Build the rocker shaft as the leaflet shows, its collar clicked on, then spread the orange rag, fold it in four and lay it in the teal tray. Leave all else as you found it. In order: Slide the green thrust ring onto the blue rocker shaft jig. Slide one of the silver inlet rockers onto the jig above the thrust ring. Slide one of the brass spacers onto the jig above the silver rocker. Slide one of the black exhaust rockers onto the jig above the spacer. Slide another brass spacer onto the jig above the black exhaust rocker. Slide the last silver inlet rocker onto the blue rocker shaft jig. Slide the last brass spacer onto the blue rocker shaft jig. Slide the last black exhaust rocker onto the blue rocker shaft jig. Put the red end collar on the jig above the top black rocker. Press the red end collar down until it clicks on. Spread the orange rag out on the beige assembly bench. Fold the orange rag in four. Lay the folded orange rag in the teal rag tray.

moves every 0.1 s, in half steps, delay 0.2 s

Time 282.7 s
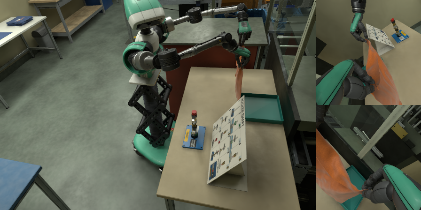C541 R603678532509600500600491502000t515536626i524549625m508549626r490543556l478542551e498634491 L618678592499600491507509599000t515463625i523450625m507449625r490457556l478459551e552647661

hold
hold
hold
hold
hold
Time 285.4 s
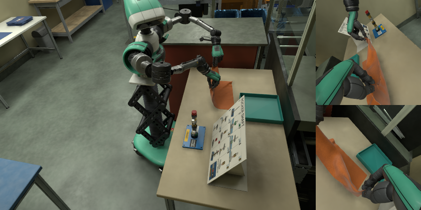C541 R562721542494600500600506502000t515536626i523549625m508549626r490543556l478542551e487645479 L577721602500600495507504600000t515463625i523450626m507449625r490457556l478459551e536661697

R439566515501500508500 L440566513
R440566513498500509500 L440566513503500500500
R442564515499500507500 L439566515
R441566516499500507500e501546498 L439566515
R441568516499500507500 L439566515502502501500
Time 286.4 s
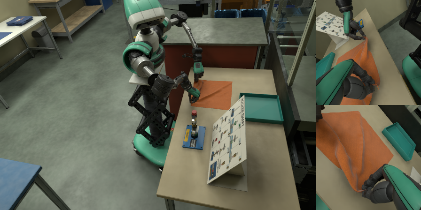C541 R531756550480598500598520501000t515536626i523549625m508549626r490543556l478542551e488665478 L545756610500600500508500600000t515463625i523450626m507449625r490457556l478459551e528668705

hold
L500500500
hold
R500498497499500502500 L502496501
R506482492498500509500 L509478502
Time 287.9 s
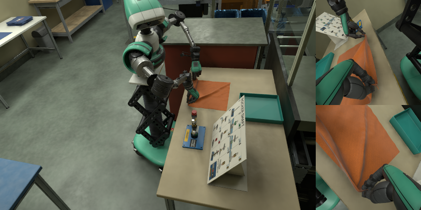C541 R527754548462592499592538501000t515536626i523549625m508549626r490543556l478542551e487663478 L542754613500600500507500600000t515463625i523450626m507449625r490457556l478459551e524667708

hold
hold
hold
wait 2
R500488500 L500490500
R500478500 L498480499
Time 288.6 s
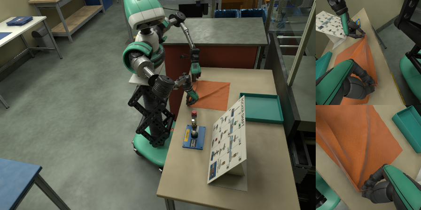C541 R526758548462593500593538501000t515536626i523549625m508549626r490543556l478542551e488665478 L542757613500600500507500600000t515463625i523450626m507449625r490457556l478459551e524669707

R498476499 L498476499
R497478500 L500480500i498508497m499508496
Rt501516494i499498499m498498497r500499502l500499501 L500486500t501487495i500502499m499501498r500501502l500500501
R500494500t500498498i501515502m499512499r500496504l501499503 Lt501503499i501488501m499488500r500502506l500501503
Rt500486499i501520501m499521500r500498508l501497506 Lt500515499i501480500m499481500l500501505
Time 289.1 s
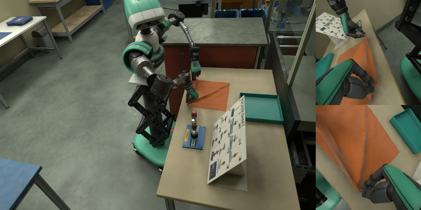C541 R526753548462593500593538501000t515536626i523549625m508549626r490543556l478542551e487663477 L542753613500600500507500600000t515463625i523450626m507449625r490458556l478459551e523667709

Rt500482499i500521499m499521500r500499507l501498507 Lt500518500i500480500m500481501l500501504
Rt500487500i499512499 L500500500i500487499m500489500r500500502
R500500500m500505500r500500502 Lt500505500i500495499m500496500r500500502l500500502
Rt500499500i500501500m500501500r500500501 Lt500501500i500499499r500500502
Lr500500502l501500502
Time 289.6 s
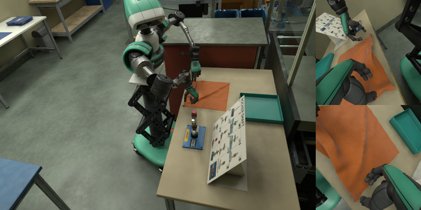C541 R526752548462593499593538501036t515522624i523572625m506572625r490540565l479539559e487662477 L542753613500600500507500600036t515479624i524428626m506428625r490460562l478460556e523667709

Lr500500502
Lr500500502
R500500500 Ll500501501
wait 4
R500496500t500497500i500503500m500503500 L500496500t500503500i500497500m500497500
R500474497t500493500i500507500m500507500 L500474503t500507500i500493500m500493500
R501452496500498500500i500506500m500506500 L499452504
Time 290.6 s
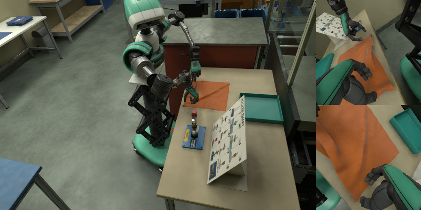C541 R526752548462592499592538501038t515521624i524574625m506573625r490540566l479539559e487662477 L542752613500600500507500600038t515480624i524427625m506427625r490460566l478461559e523667709

R510444500501492498500 L496446499
R526450506501482496500e502474501 L492450491500502500500
R544462512501474493500e516474508 L490464481
R556476517502468491500 L489476476500502500500
R563484518502466491500 L487486471500502500500
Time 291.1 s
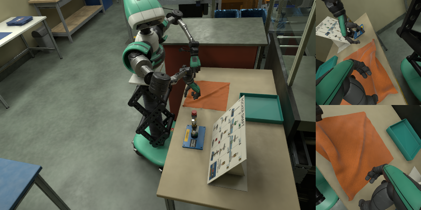C541 R530741548465593496593536510050t515514624i524579625m506579625r490540566l479539559e484658476 L541741613500600500508500600050t515486624i524421625m506420625r490460566l478461559e520665711

R563488518503466490500 L484488472500502500500e524494483
R563490518503466490500 L484490472500502500500
R563494518505466491500 L484492472500502500500
R563494518506466489500 L483494471500504500500
R563494518506466489500e526500519 L484496472
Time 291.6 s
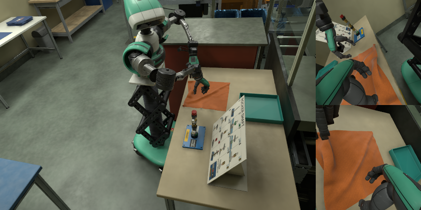C541 R546738552475596489588528539050t515514624i524579625m506579625r490540566l479539559e492655481 L537738605500600501510499600050t515486624i524421625m506420625r490460566l478461559e525664708

R563496518506466489500e530500524 L484498472
R563498518508466491500 L483498473500502500500
R563496518508466491500 L481496472
R561502516508466493500 L481500472499502502500
R564498516509466492500 L484498472
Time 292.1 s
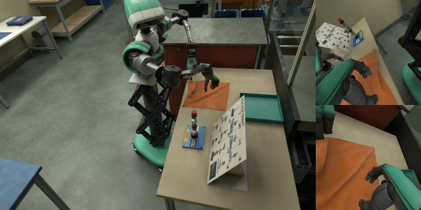C541 R564737557487598488573518566050t515514624i524579625m506579625r490540566l479539559e499655486 L533737598500600501512499599050t515486624i524421625m506420625r490460566l478461559e531663702

R564498516509464492500 L486498470498502499500
R563498518508464493500 L483498471
R563500518509466495500 L483498471500504500500
R564500516509466495500 L484500472
R564500516509466495500 L486500473
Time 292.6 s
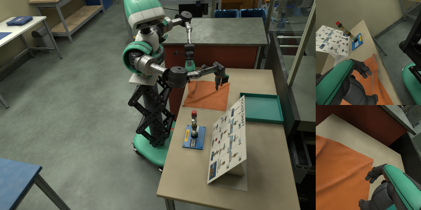C541 R581736562495600493550509586050t515514624i524579625m506579625r490540566l479539559e508663494 L528737590500600500513500599050t515486624i524421625m506420625r490460566l478461559e537665696

R558498514509468495500 L486498476498502499500
R548498513508474496500 L486498479
R528498507505484497500 L490498487
hold
hold
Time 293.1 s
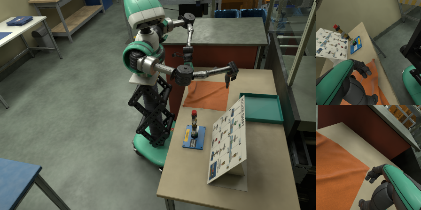C541 R596736566499600500525500597050t515514624i524579625m506579625r490540566l479539559e517673510 L525737584501600500516500599050t515486624i524421625m506420625r490460566l478461559e542667689

hold
hold
R502500501
R500510500498506499500
R496530502498518499500e494502482
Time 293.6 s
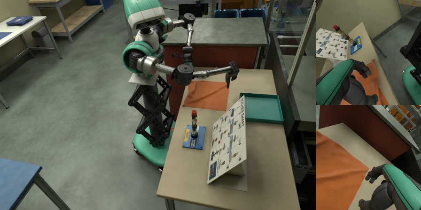C541 R596736566500600501524499597050t515514624i524579625m506579625r490540566l479539559e517673512 L525736584501600500516500599050t515486624i524421625m506420625r490460566l478461559e542667688

R492546501499528502500
R492552501499534502500
R494554501498534499500
R493558502500532497500
R494556501501524498500
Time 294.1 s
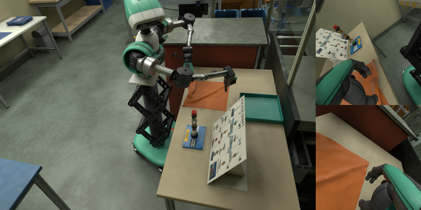C541 R595746566499600499544501590050t515514624i524579625m506579625r490540566l479539559e516675509 L525736584501600500516500599050t515486624i524421625m506420625r490460566l478461559e542668688

R497548500500512500500
R499538502 L500500500
R500534500
R505524497
R515510494
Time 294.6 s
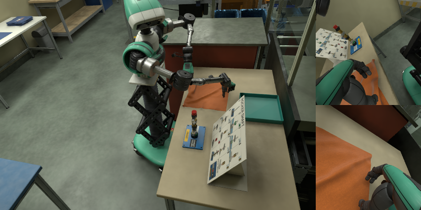C541 R594759567500600499556501583050t515514624i524579625m506579625r490540566l479539559e514680509 L525736584501600500516500599050t515486624i524421625m506420625r490460566l478461559e542668688

R522508492
R525506492
R526506490
R526506490
R523506490m500501501
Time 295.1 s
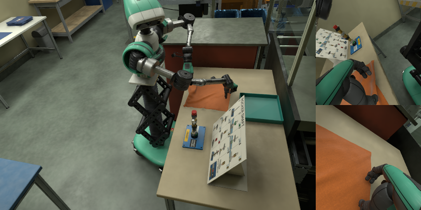C541 R599760565500600500556500583050t515514624i524579625m506579625r490540566l479539559e515683513 L524736584501600500516500599050t515486624i524421625m506420625r490460566l478461559e542668688

R524506489
R519506492m500502501
hold
R503506497i500501501
hold
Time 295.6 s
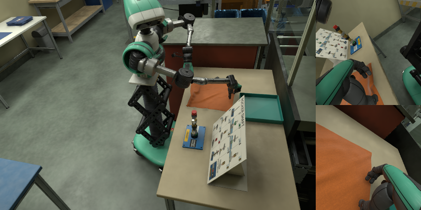C541 R605760564500600500556500583050t515514624i524579625m506578625r490540566l479539559e518685521 L524736584501600500516500599050t515486624i524421625m506420625r490460566l478461559e542668688

hold
Rm500502501
Ri499501500 L507504501
L521518499
L537534499502502501500e505504491
L548552498500502503500e508506484
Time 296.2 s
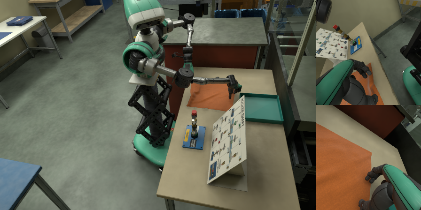C541 R605760563501600500556500583051t515514624i524579626m506579626r490540566l479539559e518685521 L525737584501600500516500599050t515486624i524421625m506420625r490460566l478461559e542668688

Ri500501499 L549562496499502502500
L537568499
Rm499502500 L526564500500502500500
L513552500
L506538499
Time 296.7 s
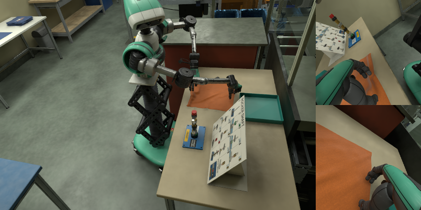C541 R605760563501600500556500583051t515514624i523580625m507579625r490540566l479539559e518685521 L535752583499600500517500598050t515486624i524421625m506420625r490460566l478461559e544671685

Ri500500501m500502501 L503532500
R498506499 L499526502
L493514502
Ri501499500 L486504504
L482502506
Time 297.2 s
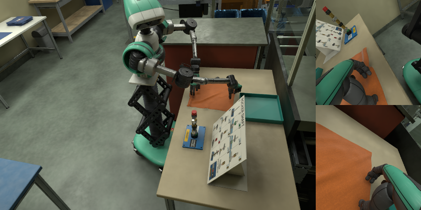C541 R605760563501600500556500583051t515514624i523580626m506580625r490540566l479539559e518685521 L536761583500600500518500598050t515486624i524421625m506421625r490460566l478461559e544676682

L483502505
hold
hold
hold
Rt500501500i500499500m500501501 L499504502t501498500m501500500
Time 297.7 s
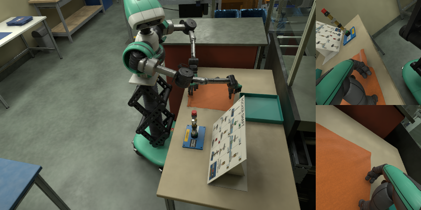C541 R605760563501600500556500583051t515514624i524579625m506580625r490540566l479539559e518685521 L533761584500600500518500598050t514486624i524421625m506421625r490460566l478461559e543677683

R496510499t500505500i500495500m500496500 L497506503t501494500i500505500m500505500
R494512498m500495500 L497508503
R493514497t500505500i500495500m500495500 Li500505500m500505500
Rt500504500i500495500m500495500 L500510503t501495500i500505500m500505500
Rt500504500i500495500m500496500 Lm500505500
Rt500504500i500495500m500496500 Li500504500m500505500
R497514497t500504500i500495500m500496500 L503510503t501495500i500504500m500505500
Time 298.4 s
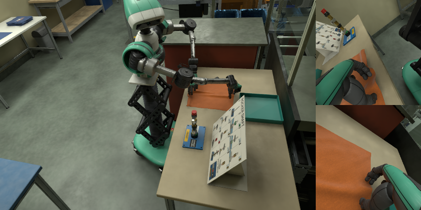C541 R605760563501600500556499583041t515519624i524575625m506574625r490540566l479539559e518685521 L533761584500600500518500598041t514482624i524426625m506427625r490460566l478461559e543677683

Rt500505500i500495500m500496500 Li500504500m500505500
R497514497t500505500i500496500m500496500 Lt501495500i500504500m500505500
Rt500505500i500496500m500496500 Lt501495500i500504500m500505500
R497514497t500506499i500496500m500496500 L503510503t501494500i500504500m500505500
Ri500496500m500496500 Lt501494500i500504501m500505500
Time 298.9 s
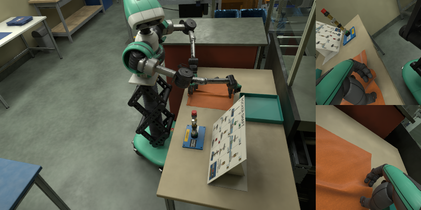C541 R605760563501600500556500583032t515522625i524569625m506568625r490540566l479539559e518685521 L533761584500600500518500598031t514479624i524432625m506434625r490460566l478461559e543677683

R497514497t500506500i500496501m500496501 L503510503500498500500t501494500i500504501m500505500
Rm500496500 Lt501494500i500505500m500505500
R495514496t500504500i500496500m500495500 L503510503t500494500i500506500m500505500
Rt500505500i500494500m500495500 Lt500494500i500506500m500505500
Rt500505500m500495500 Lt500493500i500505500m500505500
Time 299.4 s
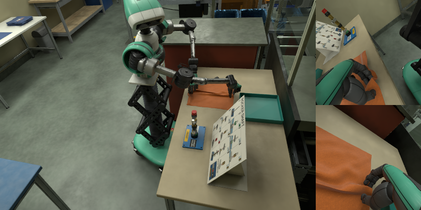C541 R605760564501600500556499583019t515529625i524564626m506561625r490540566l479539559e518685520 L533761584500600499517501599018t515473625i524438626m506442625r490460566l478461559e543677684

Rt500505500i500495500m500495500 L503510503t501493500i500506500m500505500
R497514497t500506500i500495500m500495500 Lt501497499i499506499m500506499
R497514497t500506500i500495500m500495500 L503512503502500501500i499507499m500507499
R497514497t500507500i500495500m500495500 L503512503i500506499m500501499
Rt500502499i500495500m500495500 L505510504i500505499
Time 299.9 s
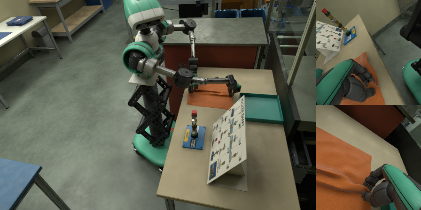C541 R604760563501600500556500583006t515534625i523556625m506553625r490540566l479539559e518685520 L533761584500600500517500599007t515469626i524446626m506447626r490460566l478461559e543677684

Ri500494499 Lt500490498i499502499m500504498r500500499
Rt500508498i500497499m500498499 Lt500484496i498504498m499508497r500500497l501500497
R495514496t501516496i499496498m499496497r500500499l500501499e500498500 L503510503t501480493i497507496m499511495
R495514496500500503500t502522493i498494497m499493496r500500497l501500497e502498501 Lt501482494r500500497
Rt503523492i497492496m499491495l501500497 Li498507497r500500497l501499498
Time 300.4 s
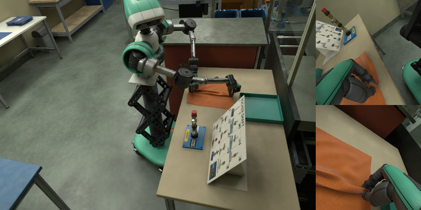C541 R604760564501600499556500583001t515534625i524550626m506549626r490540566l479539559e518685520 L534761584500600500517500599001t516466624i524450625m506450625r490460565l479461559e543677683

Rr500500497l501500497 Ll501499498
Rr500500497 Lr500500497l500500498
Rl500500498 L503510503l500500498
Rr500500497l500500498 Lr500499497l500500498
Rt503522492l500501498 Ll500499498
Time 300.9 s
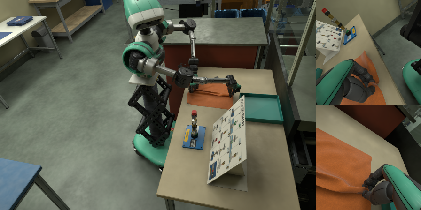C541 R604760563500600500556501583000t514536625i524552625m506550625r490540561l479539555e518683520 L534761584500600500517500599000t516465624i524450625m507451625r490460560l479460554e543677683

R498514499r500501497l500501498 Lr500499498l500499498
Rl500501498
R498510499 L503504503r499499499l500499499
R499490502r500501499l500501499 L506484505
R501462506500498500500 L507458508r500499499e500470513
R504432511i498492497r500501499 L507430511r500499499
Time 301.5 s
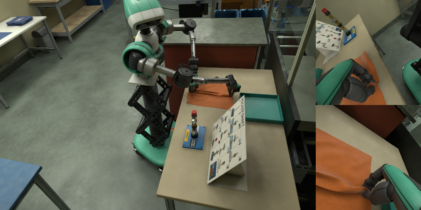C541 R604760563500600500556501583000t514537625i524552625m506550625r490541557l479541552e518683519 L534761584500600500517500599000t516465624i524450625m507451625r490458557l478459551e543677683

R503416515r499501499 L503416515
R504414521r499501499 L504414521
R507414529r500501499 L505416525
R511418534e509454508 L509418530
R513420539e513454516 L511420537
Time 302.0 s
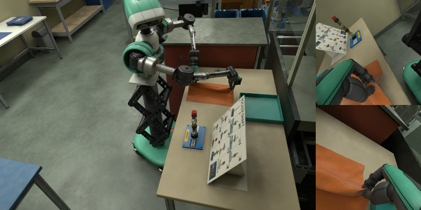C541 R604744567500600499555500583000t514537625i523550625m506550626r490542556l478541551e519675514 L536744587500600500517500599000t516465624i524450625m507451625r490457556l478458551e541668690

R513424544e513460526 L512424543
R512428548e515466533 L512428548
R514430555e514468543 L516430554
R516444554e514476550 L516442554
R509480533 L511478534
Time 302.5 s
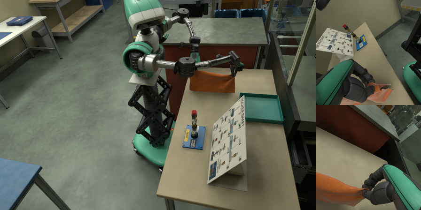C541 R608723577500600500555500583000t515537625i523550625m506550626r490543556l478541551e522664519 L539723597500600500517500599000t516465624i524450625m507451625r490457556l478458551e531660702

R502522507 L502520507
R495550481 L495548481
R492556462 L493554464
R486554450 L489550453
R483548445 L484546446e550510451
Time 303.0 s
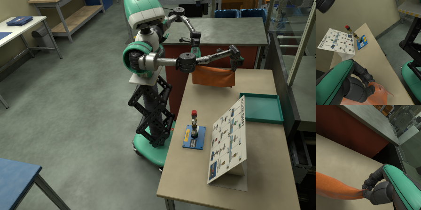C541 R609721583500600499555501583000t515537625i523550625m506550626r490543556l478541551e524664525 L540721603500600500517500599000t516465624i524450625m507451625r490457556l478458551e526660707

R483544442 L481544444e551510443
R483546442 L481546444e548510444
R484548446 L483548445e542520442
R485552449 L486550447
R485550449 L486552450
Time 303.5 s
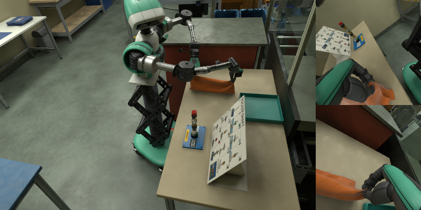C541 R605734569500600499555500583000t515537625i523550625m506550626r490543556l478541551e519670514 L536734590499600501517499599000t516465624i524450625m507451625r490457556l478458551e539663694

R485552449e485522477 L485554452
R483554451e485522480 L485554452
R485554452e486526486 L485556452
R487556453e485530490 L487556453
R487554456e487530494 L490554456
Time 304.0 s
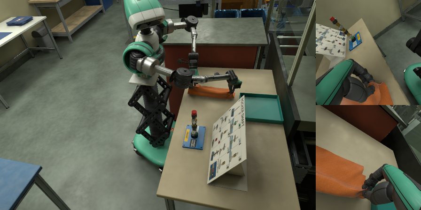C541 R601748556500600499555500583000t515537625i523550625m506550626r490543556l478541551e515676508 L532748576499600501517499599000t516465624i524450625m507451625r490457556l478458551e547671678

R487546461e488524496 L490544461
R490532468m499491495e491516495 L491532470
R494518482t502512495i499500499m499498497r500499502l500500501 L495516483t500491497i499501499m499500498r500501502l500501501
Rt501496499i501513501m500511500r500498506l500499503 L499506494500500500500t499504499i500487501m500487500r500501503l500501503
Rt500484500i500517501m500519500r500497506l501498507 Lt499513501i501480501m500478501r500502508l501502506
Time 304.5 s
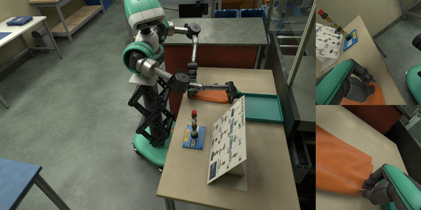C541 R599760545500600500556500583000t515538625i523550625m507551626r490543556l478541551e511682506 L529760565499600501517500599000t516465624i524450625m507451625r490457556l478458551e549680666

Rt500481500i500519500m500519500r500499507l500499504 Lt499516501i500480500m500480501r500501505
Rt500482501i500520501m500518501l500500502 Lt499515501i499489499
Rt500494500i500518501m500513501r500501503l500500502 Lt500511500m500496500r500500502l500500502
Rt501500500i500514501m500510501 Lt500508500i500499500
Rt500502500i500510501r500500501 Lr500500502l500500502
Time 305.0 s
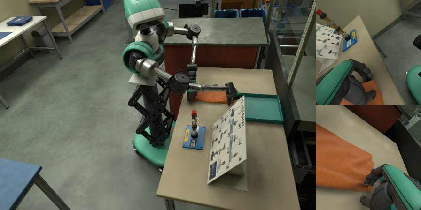C541 R598760544500600500556500583033t515521624i523567624m506570624r490540565l478540557e511683505 L529761564500600501517499598033t515477624i524428625m506428625r490459563l479461557e549681665

Rm501503501l501500501 Lr500500502
Rm501501502 Lt501501501
Ri501503501m501500502 Lt501500501
Ri501502501m501499502 Lt501499501
Ri501501501m501498501 Lt501498500
Ri500500501m500498501 Lt501498500
